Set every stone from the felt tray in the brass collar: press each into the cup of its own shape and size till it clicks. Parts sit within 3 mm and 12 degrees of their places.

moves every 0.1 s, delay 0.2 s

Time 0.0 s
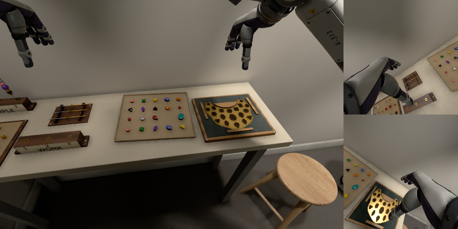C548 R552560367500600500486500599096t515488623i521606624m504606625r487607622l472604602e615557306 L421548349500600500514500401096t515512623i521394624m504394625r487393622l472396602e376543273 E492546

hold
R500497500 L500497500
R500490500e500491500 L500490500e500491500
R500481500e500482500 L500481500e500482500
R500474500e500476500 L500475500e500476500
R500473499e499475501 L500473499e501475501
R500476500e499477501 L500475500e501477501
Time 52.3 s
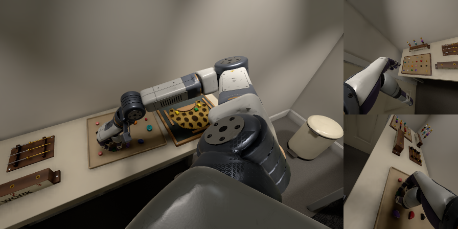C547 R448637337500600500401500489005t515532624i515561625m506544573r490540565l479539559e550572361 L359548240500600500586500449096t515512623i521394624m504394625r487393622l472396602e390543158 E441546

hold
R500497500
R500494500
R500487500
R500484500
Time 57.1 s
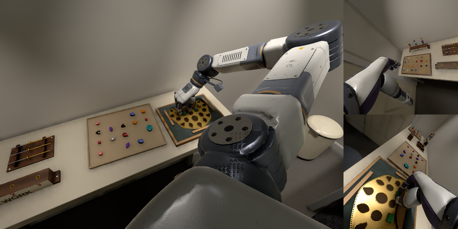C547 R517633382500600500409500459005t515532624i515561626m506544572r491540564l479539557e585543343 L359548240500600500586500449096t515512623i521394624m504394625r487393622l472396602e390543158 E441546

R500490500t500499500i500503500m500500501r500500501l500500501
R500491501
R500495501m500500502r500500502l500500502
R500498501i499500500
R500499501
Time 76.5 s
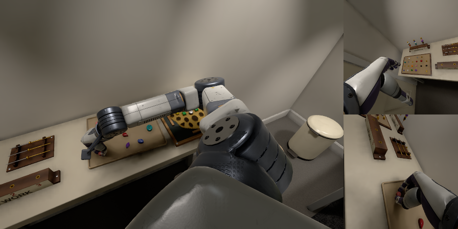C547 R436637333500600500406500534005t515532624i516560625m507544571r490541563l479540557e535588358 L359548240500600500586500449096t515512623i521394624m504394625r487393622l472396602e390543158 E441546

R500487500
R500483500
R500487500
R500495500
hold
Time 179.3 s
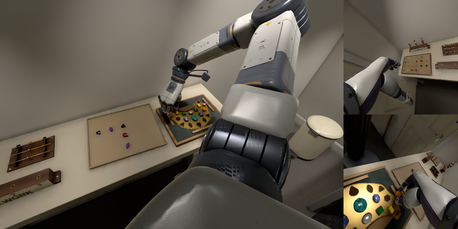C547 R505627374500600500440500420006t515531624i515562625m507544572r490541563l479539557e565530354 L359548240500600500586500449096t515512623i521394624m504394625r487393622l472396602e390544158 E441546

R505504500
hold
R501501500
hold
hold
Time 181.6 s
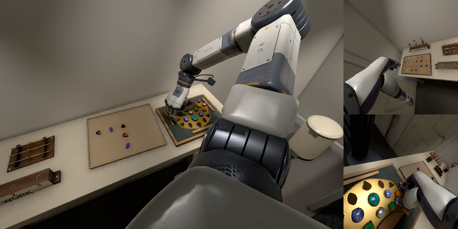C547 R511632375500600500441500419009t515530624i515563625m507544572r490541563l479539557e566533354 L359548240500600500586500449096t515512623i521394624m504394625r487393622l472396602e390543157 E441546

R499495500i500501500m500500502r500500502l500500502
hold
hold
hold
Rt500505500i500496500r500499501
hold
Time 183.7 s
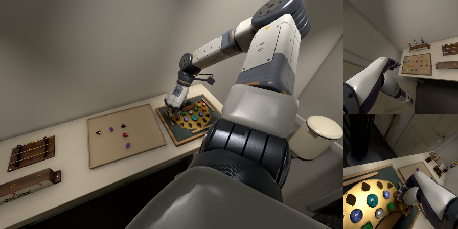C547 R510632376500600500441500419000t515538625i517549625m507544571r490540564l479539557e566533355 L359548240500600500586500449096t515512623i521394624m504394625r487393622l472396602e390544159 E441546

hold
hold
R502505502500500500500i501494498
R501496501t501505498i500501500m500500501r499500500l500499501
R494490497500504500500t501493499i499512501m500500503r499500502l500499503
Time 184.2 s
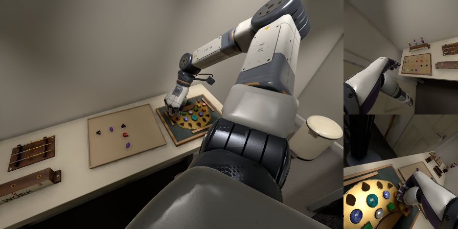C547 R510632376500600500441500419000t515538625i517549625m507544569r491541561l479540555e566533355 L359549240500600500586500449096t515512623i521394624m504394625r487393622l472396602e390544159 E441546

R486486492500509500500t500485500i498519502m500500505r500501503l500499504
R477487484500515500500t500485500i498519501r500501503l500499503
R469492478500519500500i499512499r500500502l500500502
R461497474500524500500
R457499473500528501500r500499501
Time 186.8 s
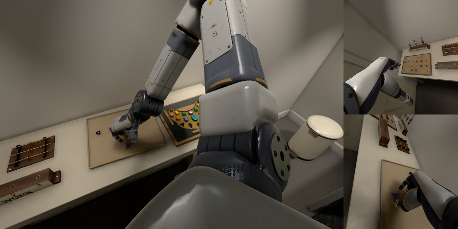C547 R460633342500600500401500517016t515525624i515568625m507544574r490540566l478539560e528518358 L359548240500600500586500449096t515512623i521394624m504394625r487393622l472396602e390543158 E441546

R500505500t500504500i500496500
Rt500505500i500495500
Rt500502499i500497499
Rt500502499m500500499r500500499l500500499
Ri500498499m500500498r500500498l500500498
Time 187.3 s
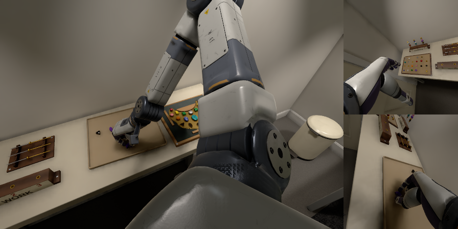C547 R460637342500600500402500518005t515532624i515561625m507544574r490540566l479539560e527523360 L359548240500600500586500449096t515512623i521394624m504394625r487393622l472396602e390543157 E441546

Rt500502500
Rm500499498
Ri500499500
hold
Rr500500499
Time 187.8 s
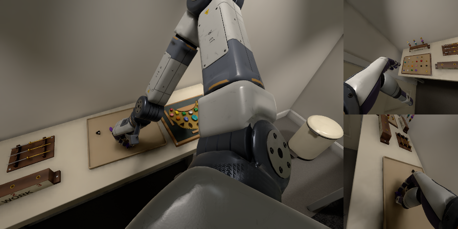C547 R460637342500600500402500518004t515533624i516560625m507544572r490540564l479539558e527523360 L359548240500600500586500449096t515512623i521394624m504394625r487393622l472396602e390543157 E441546

R500498500
R500494500i500498500
R500487500
R500483500
R500487500t500503499e500486493
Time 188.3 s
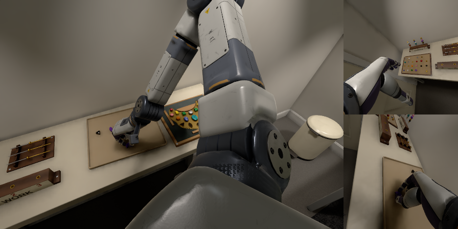C547 R460636342500600500402500518003t515533624i516560625m507543571r490540563l479539558e528522359 L359548240500600500586500449096t515512623i521394624m504394625r487393622l472396602e390543157 E441546

Ri500498499e498493496
hold
hold
hold
R508494503500498500500i500497500
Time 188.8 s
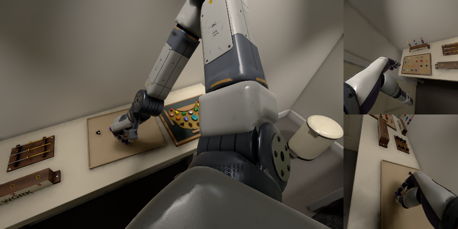C547 R460631342500600500402500518003t515534624i516560625m507543571r490540563l479539558e528516357 L359548240500600500586500449096t515512623i521394624m504394625r487393622l472396602e390543158 E441546

R518488507500496500500
R531485513500493500500
R542488517500490500500
R551493521500488500500
R556497522500487500500
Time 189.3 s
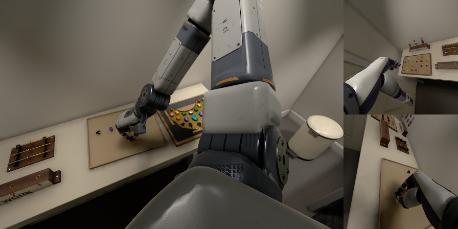C547 R467628345500600500401500513002t515534624i516560626m507543571r490540563l479539558e537513355 L359548240500600500586500449096t515512623i521394624m504394625r487393622l472396602e390543158 E441546

R558500523500486499500
R561501523500485499500
R562501524499485499500e544507477
R561500524499485499500
R562500525500485499500
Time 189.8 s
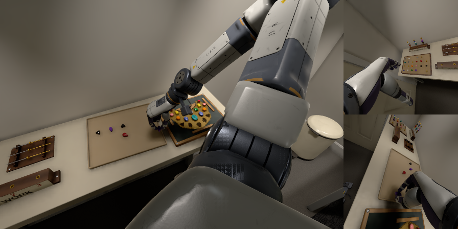C547 R494626356500600500401500490002t515534624i516559626m507543571r490540563l479539558e569516345 L359548240500600500586500449096t515512623i521394624m504394625r487393622l472396602e390543157 E441546

R561500525500486499500
R557500524500487499500
R551500521500488499500
R540501516500490499500
R531503513500493499500
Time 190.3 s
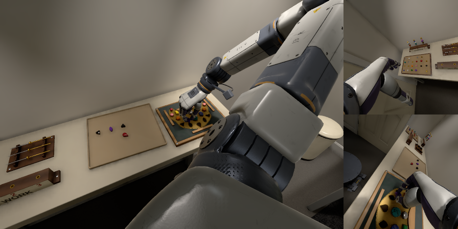C547 R524626367500600500406499466002t515534624i516559626m507543571r490540563l479539558e581519337 L359548240500600500586500449096t515512623i521394624m504394625r487393622l472396602e390543158 E441546

R521505509500495500500
R514506507500497500500
R508505504
R504504502
R502502501
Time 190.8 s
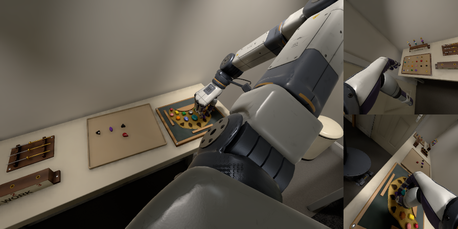C547 R538628373499600499411499455002t515534624i516559626m507543571r490540563l479539558e582521338 L359548240500600500586500449096t515512623i521394624m504394625r487393622l472396602e390543158 E441546

hold
hold
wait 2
R500503499501502500500
R500506498500505500500
R500507498
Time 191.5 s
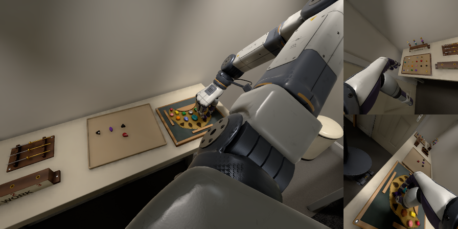C547 R539629373500600499411500455002t515534624i516559626m507543571r490540563l479539558e582522338 L359548240500600500586500449096t515512623i521394624m504394625r487393622l472396602e390543158 E441546

R500507499500502500500
R500506500
R500505500
hold
hold
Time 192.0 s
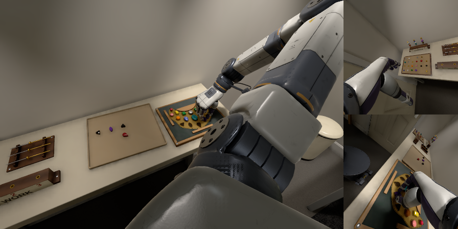C547 R539632373500600500409500459002t515534624i516559626m507543571r490540563l479539558e582523339 L359548240500600500586500449096t515512623i521394624m504394625r487393622l472396602e390543158 E441546

R500501500
hold
hold
R500500500t500501500i500499500
Rt499500500i500499500
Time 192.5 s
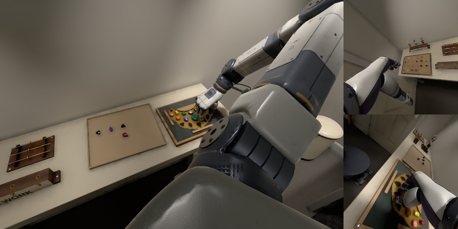C547 R539633373500600500409500459003t515534624i516559626m507543571r490540563l479539558e582524339 L359548240500600500586500449096t515512623i521394624m504394625r487393622l472396602e390543158 E441546

R500499500t500498500i500502500
R500498500t500497500i499504500
R500494500
R500490500t500499500i499504500m500500501r500500501
R500491501i500501499m500500502r500500502l500500501
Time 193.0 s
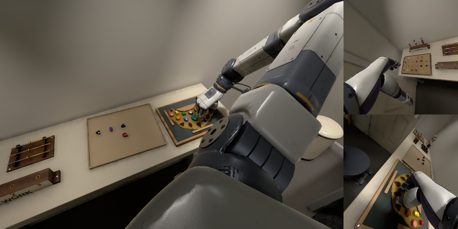C547 R539632373500600500409500459005t515532624i515561626m507543571r490540563l479539558e582523339 L359548240500600500586500449096t515512623i521394624m504394625r487393622l472396602e390543158 E441546

R500495501l500500502
R500498501m499500502r500500502
hold
hold
hold
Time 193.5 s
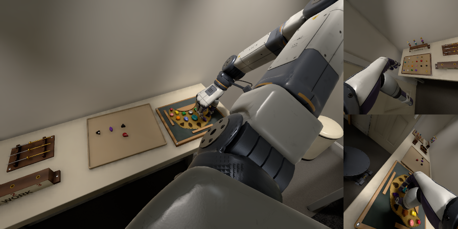C547 R539629373500600500409500459008t515530624i515563625m507543573r490540565l479539559e583521337 L359548240500600500586500449096t515512623i521394624m504394625r487393622l472396602e390543158 E441546

Rt500505500i500496500
hold
hold
Rt500504500i500496500
Rt500504500i500496500
Rt500504500i500496500
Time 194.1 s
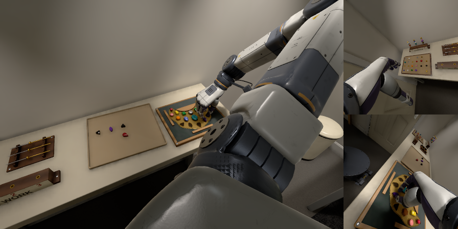C547 R540629373500600500409500459001t515535624i516559625m506543574r490540566l479539559e583521337 L359548240500600500586500449096t515512623i521394624m504394625r487393622l472396602e390543158 E441546

Rt500504500i500496500
Rt500504500i500496500
Rt500504500i500496500
Rt501504499i501496499
R500503500t501509497i502490497m500500498r500501498l500500498
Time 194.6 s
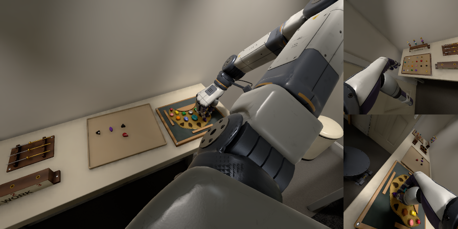C547 R539629373500600500409500459000t515541625i516554626m506543574r490540566l479539559e583521337 L359548240500600500586500449096t515512623i521394624m504394625r487393622l472396602e390543158 E441546

R500509500t501509497m500500497r500500497l501500497
R500513500t500505498i500495498r500500497
R500514500m501500497r500500497l501500498
R500515500t501510497i501491497m501500497l500501498
R500514501t501511496i502489496m500500497r500500497l500500498
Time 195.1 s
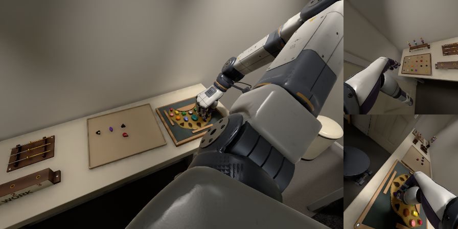C547 R539631373500600500409500459000t515542624i516552626m506543571r490540563l479539557e582523339 L359548240500600500586500449096t515512623i521394624m504394625r487393622l472396602e390543158 E441546

Rt501508498i501492497m500500497r500501498l500501498
hold
Rm500501500
R500513501t501507498i501493498l500500501
R500505501t501500499i500499499m500500502r499500502
R498496501t501489500i499510500m500499505r500499504l501498503
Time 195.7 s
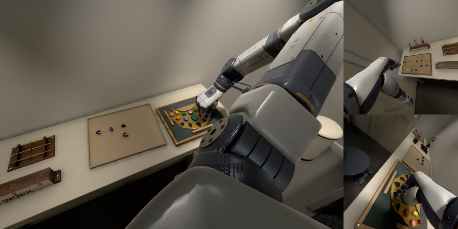C547 R540631374500600501409500459000t514542624i516553625m506544567r490541560l479541554e582523340 L359548240500600500586500449096t515512623i521394624m504394625r487393622l472396602e390544159 E441546

R490490501499502500500t501481501i499518500m500500506r500499505l500498503e502494495
R480486500500505500500t500480501i499517500m500500502r500500504l500498503
R465487496500508500500t500488500m500500502r500500502l500500502
R454492496500511500500r500500501
R443497497500513500500r500500501l500501501
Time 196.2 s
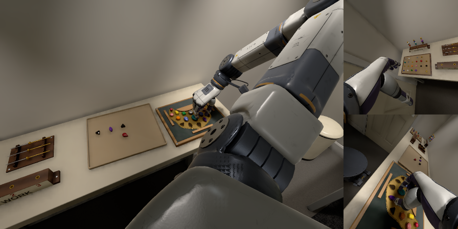C547 R534628373500600500407500463018t515524625i515569625m506544573r490540565l478538558e582521337 L359548240500600500586500449096t515512623i521394624m504394625r487393622l472396602e390543157 E441546

R435500497500515500500
R432500496500516500500
R432499495500516501500
R435499495501516501500t500501500
R439500496501515501500
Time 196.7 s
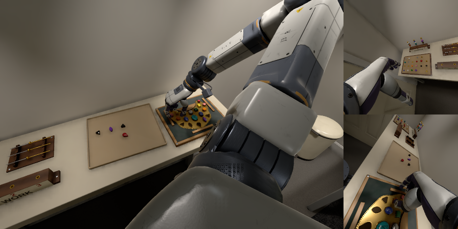C547 R504626371501600499401501486021t515521624i515571625m507543574r490540566l478539559e574520343 L359548240500600500586500449096t515512623i521394624m504394625r487393622l472396602e390543157 E441546

R440500497501515500500
R440500497500514500500
R440502496500513501500
R444505496501513501500
R452508497501512501500
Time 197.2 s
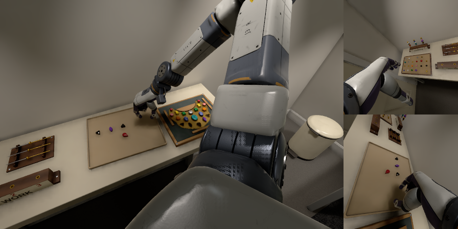C547 R473626369501600499401501512020t515522624i515571625m507543574r490540566l478539559e551516353 L359548240500600500586500449096t515512623i521394624m504394625r487393622l472396602e390543158 E441546

R460509498500509500500
R470509499500507500500
R480508499500505501500e473503500
R488506499501503501500e485504501
R494504499e492503501
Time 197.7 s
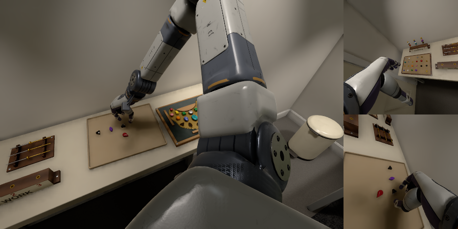C547 R453630368501600499404501528020t515522624i515571625m507543574r490540566l478539559e525515356 L359548240500600500586500449096t515512623i521394624m504394625r487393622l472396602e390543158 E441546

R497503500
hold
hold
R500500500
hold
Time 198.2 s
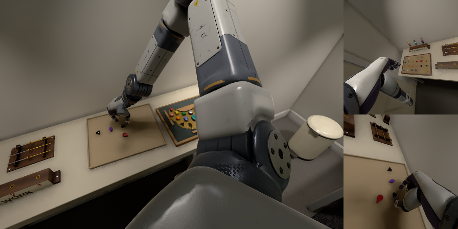C547 R450632367500600500405500530020t515522624i515571625m507543574r490540566l478539559e520516357 L359548240500600500586500449096t515512623i521394624m504394625r487393622l472396602e390543158 E441546

hold
R500507500t500510500i500490500
R499514500500499500500t500502500i500498500r500500499
R500516500t500502500i500498500m500500499r500500498l501500499
R500511500t500504500i500495500m500500501r499500500l501500500
Rt500504500i500496500r500500501
R500502499t500504500i500495500m500500501l500500501
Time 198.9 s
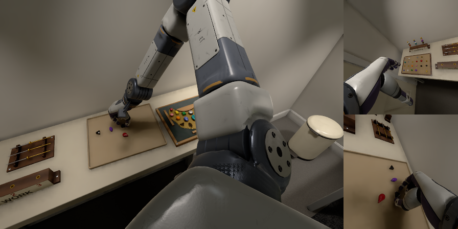C547 R450637367500600500404500529014t515526624i515567625m507543574r490540565l479539559e519520358 L359548240500600500586500449096t515512623i521394624m504394625r487393622l472396602e390543157 E441546

Ri500498500
Ri500497500m500500499r500500499l500500499
Rt500501499i500497499m500500498r500500498
Rt500502499m500500497l500500498
Ri501497499r500500498
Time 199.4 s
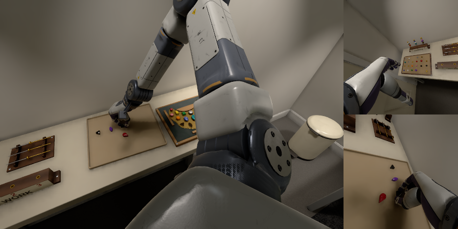C547 R450637367500600500404500529007t515531624i515562626m507543574r490540566l479539559e519522359 L359548240500600500586500449096t515512623i521394624m504394625r487393622l472396602e390543158 E441546

R500500500t500502500i500498500
hold
hold
R500497500
R500494500
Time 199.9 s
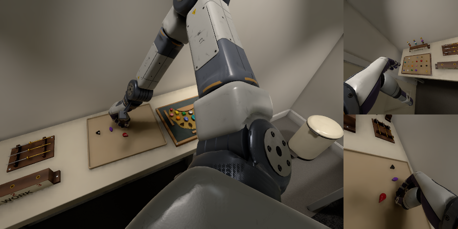C547 R450637367500600500404500529005t515531624i516560625m507543572r490540563l478539557e519522359 L359548240500600500586500449096t515512623i521394624m504394625r487393622l472396602e390543158 E441546

R500487500
R500484500t500502500
R500487500
hold
Rt500503499i500498499
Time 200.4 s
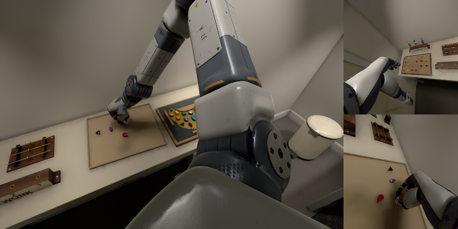C547 R450632367500600500404500529005t515531624i516560625m507543572r490540563l478539557e520518357 L359548240500600500586500449096t515512623i521394624m504394625r487393622l472396602e390543158 E441546

hold
hold
R508493501500496500500i500497500
R519487503500492500500
R533485505500488500500
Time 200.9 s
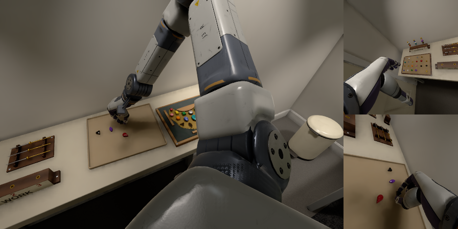C547 R450632367500600500404500529005t515532624i516560625m507543572r490540563l478539557e520516357 L359548240500600500586500449096t515512623i521394624m504394625r487393622l472396602e390543157 E441546

R543489506500484500500
R553493507499480500500
R560497508499477500500
R563500509500475499500
R563501508500475499500
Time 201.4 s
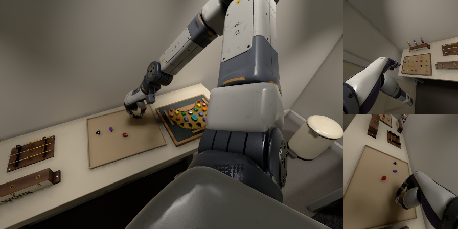C547 R470626370500600500400500503005t515532624i515560626m507543572r490540563l478539557e544517356 L359548240500600500586500449096t515512623i521394624m504394625r487393622l472396602e390543157 E441546

R563501508500475499500
R562501508499476499500
R563500509499475499500
R564500510500475499500
R564499510500476499500
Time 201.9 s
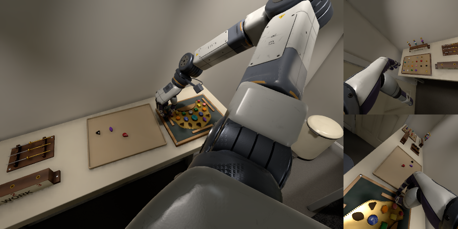C547 R501626374500600500408500461005t515532624i515560626m507543572r490540563l478539557e569525350 L359548240500600500586500449096t515512623i521394624m504394625r487393622l472396602e390543158 E441546

R563499510500476499500
R558499509500478499500
R551500508500481499500
R541502507500485499500
R532504505500488499500
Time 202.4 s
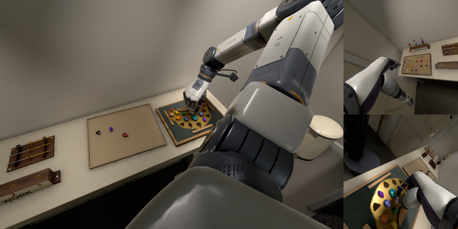C547 R531626378499600500431500428005t515532624i515560626m507543572r490540563l478539557e574525346 L359548240500600500586500449096t515512623i521394624m504394625r487393622l472396602e390543158 E441546

R522505504500491499500
R515506503500494499500
R508505502
R504503500
R502501500
